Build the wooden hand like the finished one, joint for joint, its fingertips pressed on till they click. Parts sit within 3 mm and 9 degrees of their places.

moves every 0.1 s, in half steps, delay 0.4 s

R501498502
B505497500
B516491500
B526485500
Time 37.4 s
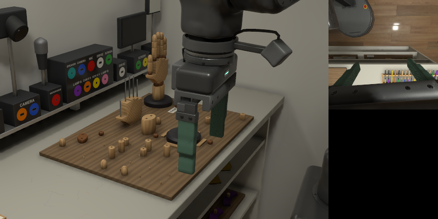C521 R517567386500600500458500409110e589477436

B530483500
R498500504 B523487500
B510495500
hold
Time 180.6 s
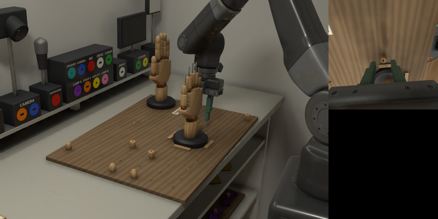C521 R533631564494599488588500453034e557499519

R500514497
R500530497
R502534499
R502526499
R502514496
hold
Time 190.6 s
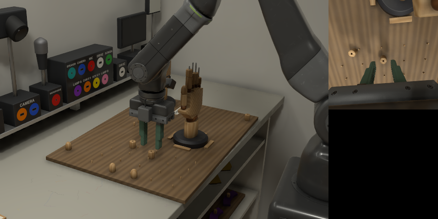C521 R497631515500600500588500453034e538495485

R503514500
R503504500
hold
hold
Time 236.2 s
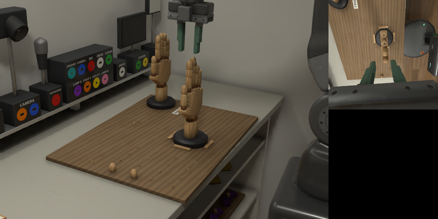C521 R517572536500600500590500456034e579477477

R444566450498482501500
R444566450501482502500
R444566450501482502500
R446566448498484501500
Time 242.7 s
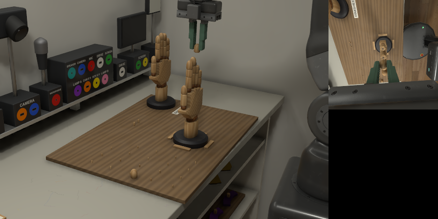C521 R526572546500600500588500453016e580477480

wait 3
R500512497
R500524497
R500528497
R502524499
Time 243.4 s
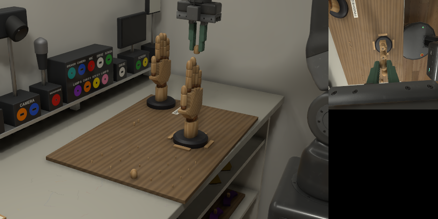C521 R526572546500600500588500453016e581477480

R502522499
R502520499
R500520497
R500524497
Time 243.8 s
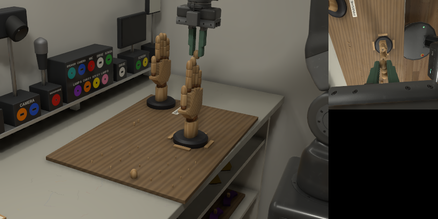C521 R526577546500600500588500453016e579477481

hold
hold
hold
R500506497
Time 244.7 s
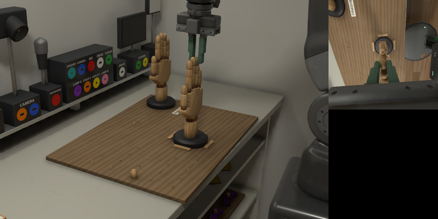C521 R526580546500600500588500453016e578478482

hold
hold
R502500499
R502504499
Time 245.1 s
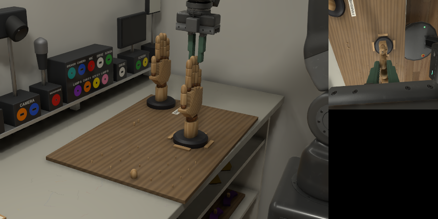C521 R526579546500600500588500453016e578478482

hold
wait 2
R500498497500500500518
hold
hold
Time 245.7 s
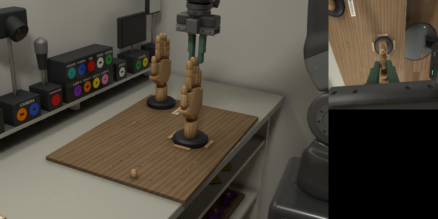C521 R526580546500600500588500453016e578478482

hold
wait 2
R502490499
R502474499
R498458494
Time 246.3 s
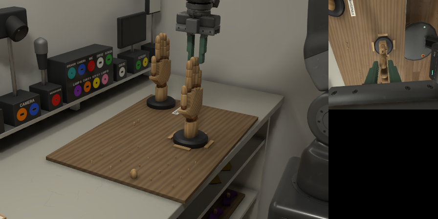C521 R526580546500600500588500453034e578478482

R491446484
R479458469500496500500
R468490451500492500500
R460524440500488500500
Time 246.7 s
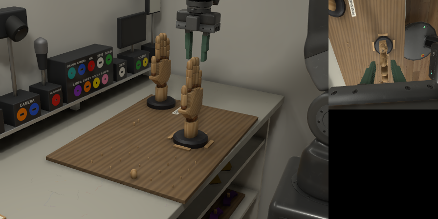C521 R526576546500600500588500453034e580477481

R455548434500484500500
R454562432500482500500
R455570434498482501500
R457570437498482501500
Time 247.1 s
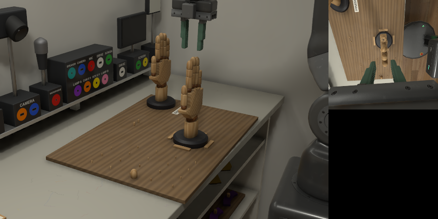C521 R520571538500600500590500457034e580477477

R457570437500482500500
R459570436500482500500
R459570436498482501500
R457570437500482503500
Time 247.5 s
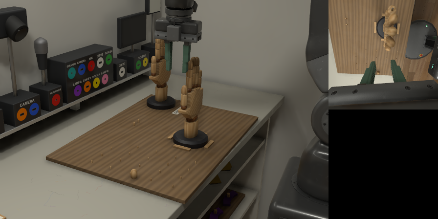C521 R510585523500600500595500470034e572478476

R457570437500482503500
R457570437498482501500
R458570439500484500500
R462570443500484500500
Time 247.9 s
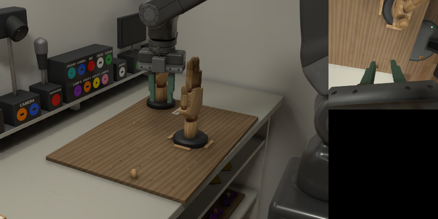C521 R500601509501600500599499483034e560482475

R469570453498484501500
R480562467500488503500
R491546484
R499526496
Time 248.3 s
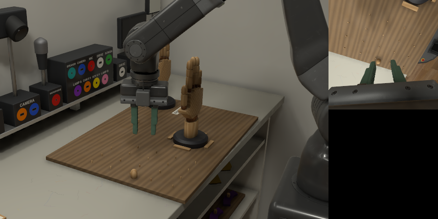C521 R490617495501600500600499497034e544489471

R503510500
R503500500
hold
hold
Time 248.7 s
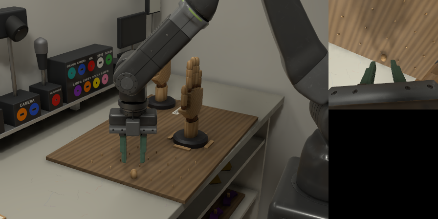C521 R486630489500600500600500504034e536495469

hold
hold
R504498502
hold
hold
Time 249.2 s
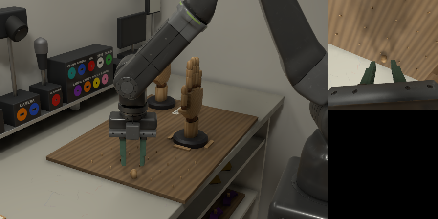C521 R486630489500600500600500504034e535495469

hold
R503516500
R503532500
R503534500
R503526500
R503514500
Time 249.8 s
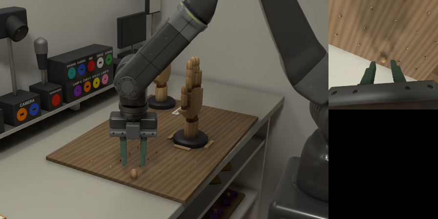C521 R486630489500600500600500503034e534496470

hold
hold
hold
R500498500500500500466
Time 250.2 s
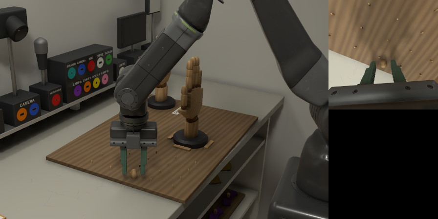C521 R487637489500600500600500503034e530499470

hold
hold
hold
hold
hold
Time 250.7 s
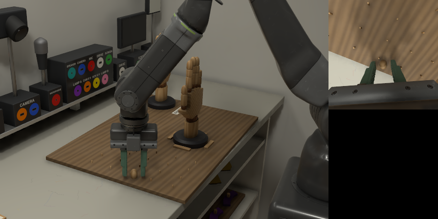C521 R487638489500600500600500503034e530499470

R503490500
R503474500
R505450504
R508426507
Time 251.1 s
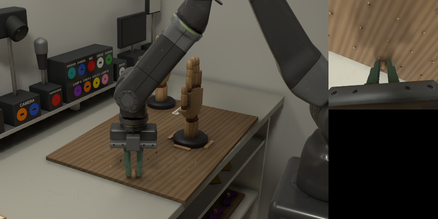C521 R487638489500600500600500503016e530499470

R512410513
R516404521499504498500
R520404530499508498500
R527408539500514500500
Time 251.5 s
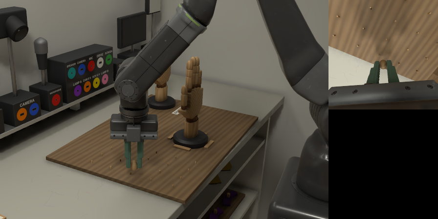C521 R487627490500600500600500503016e538493470

R535412546500516500500
R539418551500518500500
R541426557502518499500
R544430562502518499500
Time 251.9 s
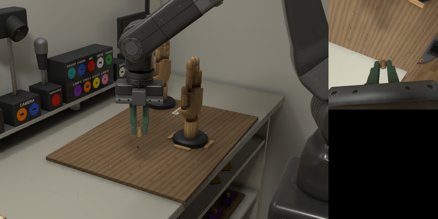C521 R491606497500600500600500497016e554484471

R546436568500518500500
R548440569500518500500
R550444570502518499500
R551448574502516499500
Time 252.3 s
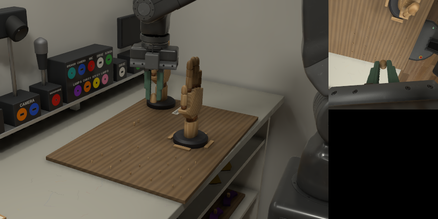C521 R500589509500600500599500483016e569479473

R553454576502516499500
R554456577500518500500
R554464577500518500500
R555476579502516499500
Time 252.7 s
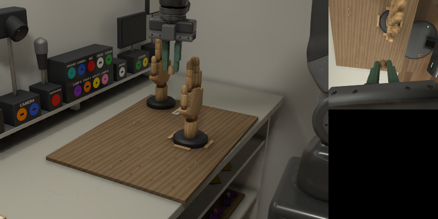C521 R511576525500600500595500470016e578477475

R549496568502514499500
R537522552502510499500
R521536531502506499500
R510536513
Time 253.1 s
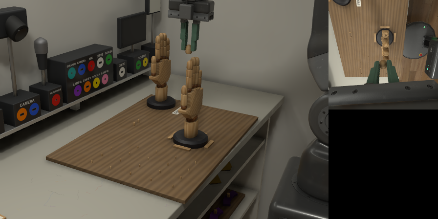C521 R523569543499600500591500458016e581477479

R504526502500500500500
hold
hold
R500498497
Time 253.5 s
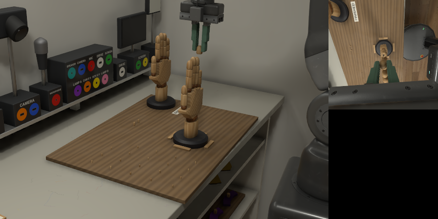C521 R529575551500600500588500453016e579478483

hold
hold
R500500497
R499500496
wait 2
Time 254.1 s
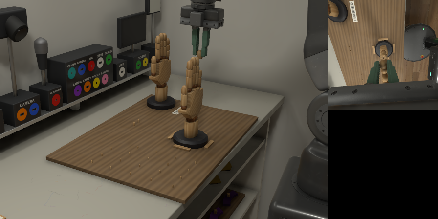C521 R529576551500600500588500453016e578478484

hold
R502512499
R503524500
R503528500
R502524499
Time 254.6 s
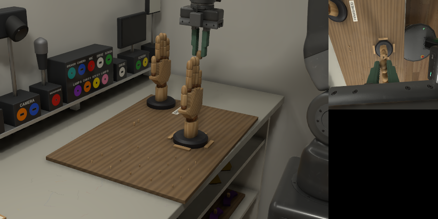C521 R528577551500600500588500453016e578478484

R500522497
R500520497
R502520499
R500520497
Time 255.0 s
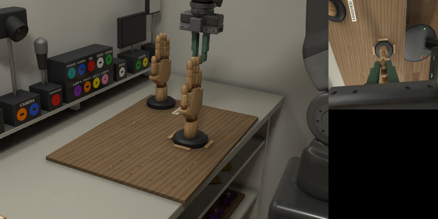C521 R529582551500600500588500453016e577479485

R500514497
hold
hold
R499506496
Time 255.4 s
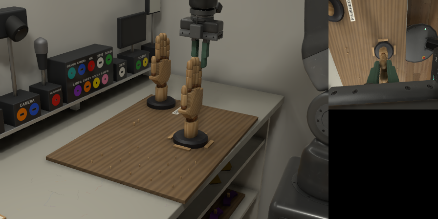C521 R529585551500600500588500453016e575479486

R499500496
R499494498
R500492497
R502492499
hold
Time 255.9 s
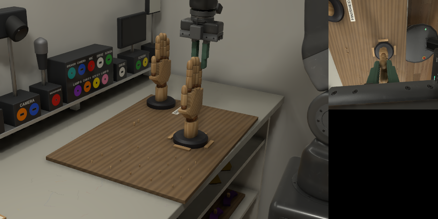C521 R529585551500600500588500453016e576479486

hold
hold
R502500499
R502504499
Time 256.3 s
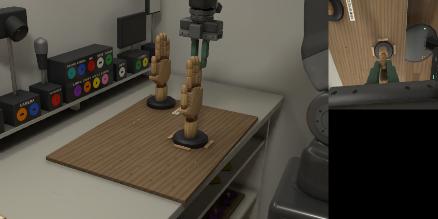C521 R529584551500600500588500453016e576479486

hold
hold
hold
R500500497500500500540
R500500497500500500540
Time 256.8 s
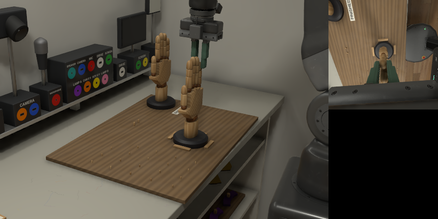C521 R529585551500600500588500453016e576479486

R502500499500500500540
R502500499500500500540
R502498499500500500529
hold
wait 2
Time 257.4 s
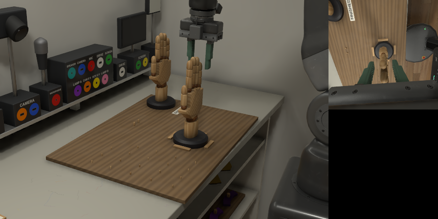C521 R529585551500600500588500453059e575479486

R499492498
R500478497
R503458498
R507436500
R518430504
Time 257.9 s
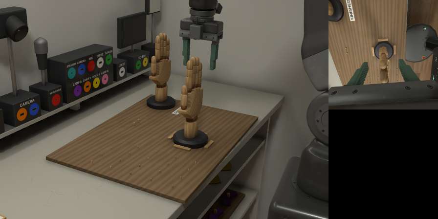C521 R529585551500600500588500453070e576479486

R536440511
R557456519
R578472526
R583484527
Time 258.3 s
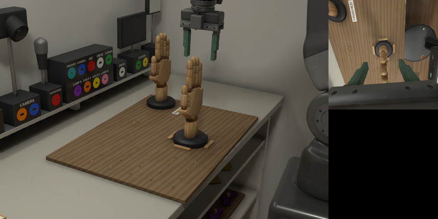C521 R530574551500600500588500453070e581477482

R575488523
R561490517
R542494513
R523498507
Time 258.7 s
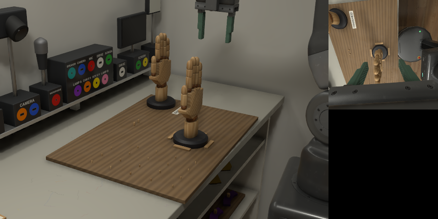C521 R544565556500600500588500453070e587476480

R508498501
hold
hold
hold
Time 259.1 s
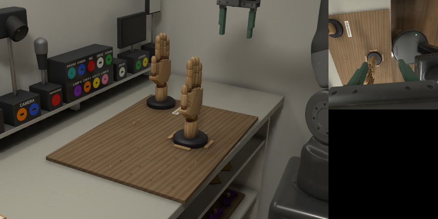C521 R555564560500600500588500453070e590476479

hold
hold
hold
hold
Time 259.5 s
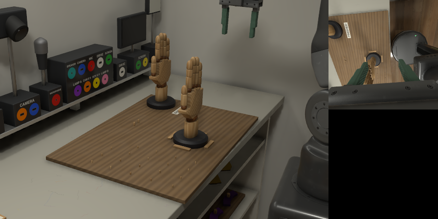C521 R556564560500600500588500453070e590476479

hold
hold
hold
hold
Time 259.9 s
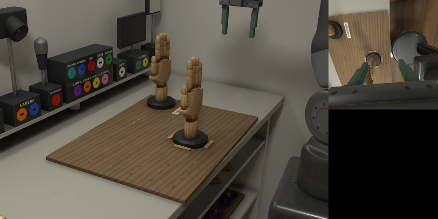C521 R556564560500600500588500453070e590476479

done
